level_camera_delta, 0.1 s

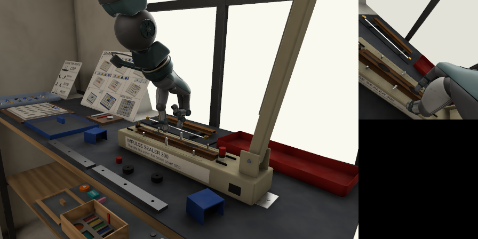R -9 185 582, -1 100 0, 72 1 69, 15, tips 15 25 124, 15 68 126, 7 43 74. Base. Camera 310, 1 28 96, 100 -3 0

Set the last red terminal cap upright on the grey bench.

R553502481500510499499t500500500i500500500m500500500 B500500500
